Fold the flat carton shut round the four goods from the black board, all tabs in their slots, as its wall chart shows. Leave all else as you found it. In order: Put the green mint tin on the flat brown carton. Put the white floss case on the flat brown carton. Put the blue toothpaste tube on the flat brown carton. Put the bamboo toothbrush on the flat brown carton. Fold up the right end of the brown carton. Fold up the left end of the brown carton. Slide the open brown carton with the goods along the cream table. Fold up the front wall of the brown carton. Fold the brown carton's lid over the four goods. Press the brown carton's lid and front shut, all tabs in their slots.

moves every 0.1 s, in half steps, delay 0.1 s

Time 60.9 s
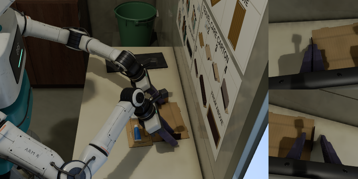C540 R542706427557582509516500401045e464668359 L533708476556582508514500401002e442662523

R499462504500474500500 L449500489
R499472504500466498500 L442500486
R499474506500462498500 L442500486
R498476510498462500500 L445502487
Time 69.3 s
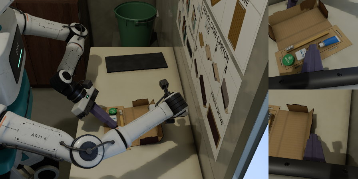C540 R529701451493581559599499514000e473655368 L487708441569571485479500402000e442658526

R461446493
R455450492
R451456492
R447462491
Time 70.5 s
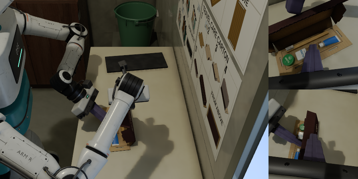C540 R495683446493580559599499513000e465658346 L487708441569571485479500402000e442658526

R476512496 L490498498
R482510497 L476480496501502504500
R488508498 L458468499502516502500
R492506501 L444470507504528503500
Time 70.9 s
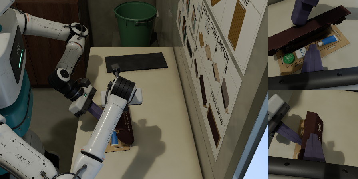C540 R491685445492580559599500514000e464659344 L481704441567572482474500403000e442657528

R494506501 L445476525505534505500
R494506501 L454482541505536505500
R494506499 L467488553503534505500e445444598
R492506499 L477494561503534505500e430436600
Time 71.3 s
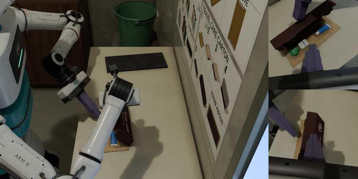C540 R489686445492580559599500514000e463660343 L471700449558575469450502413000e434647546

R492508499 L485496564505536505500
R492508499 L487496565505536505500
R488512500 L489494565503534505500
R484516499 L493490564503534505540
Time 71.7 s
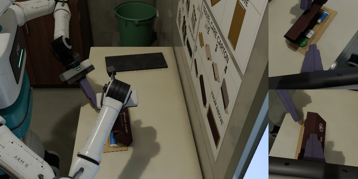C540 R487687444492580559599500514000e462661342 L468699464545578457429503430000e415634563

R482520499 L507478554503534505540
R480522497 L523466541505534505540
R480526497 L535458522505536505540
R484528497 L540454505505536505540
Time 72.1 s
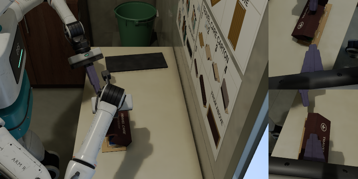C540 R483692444492580559599500514000e459663340 L472692473531581450413502451019e408624567

R486526498 L542454493503536505540e551472476
R490528498 L543460485503536505540
R496518499 L536482466504534503540
L527506448504532503540
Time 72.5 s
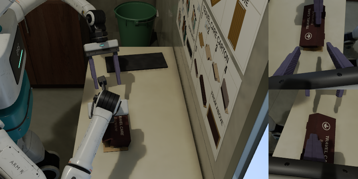C540 R480696444492580559599500514000e457665338 L481684469514583446403500476099e421620560

L518526440504522503527
L510538441
L507536450
L504526462
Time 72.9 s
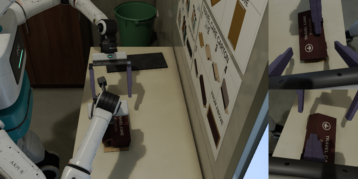C540 R480696444492580559599500514000e457665338 L484691457507584446401499486126e433622551

L504514478
hold
hold
hold
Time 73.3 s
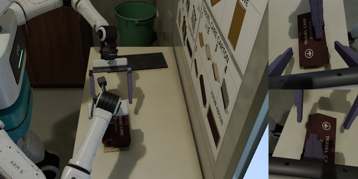C540 R480696444492580559599500514000e457665338 L485692454507584446401500486126e435623550

hold
L500500500500502500500
L500518500500502498500
R502506500500502500500 L502546500501502496500
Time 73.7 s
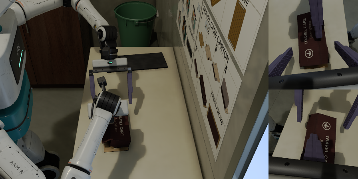C540 R480696444492580559599500514000e457665338 L485694454508584446401500486126e435624550

R502508500500504500500 L502562500501504494500
R502508498 L502564500499504492500e500524498
R502504498498502500500e495504503 L500550500499502494486
Re499506504 L500530500501502496500
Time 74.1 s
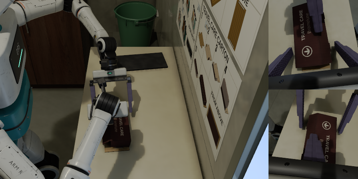C540 R480697443493581559599500512000e456665338 L485707454510583446401505489126e435629549

R500502500 L504518501502500498476
R496502501 L508510501500500500500
R496502501 L506508499
hold
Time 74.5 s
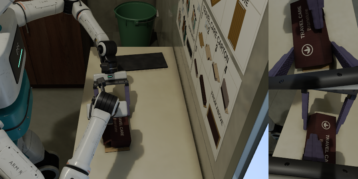C540 R480697443494581559599500511000e456666338 L485709454509583446401505490103e436631548

R496504499
L504508501502498498490
L504508501500498498490
L504508501500498498490
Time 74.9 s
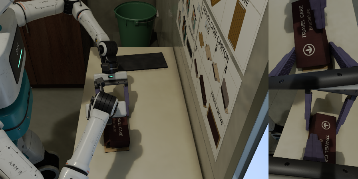C540 R479698443493581559599500512000e456666338 L486709454509583446401504490095e436631548

hold
hold
hold
L502506500502500498506
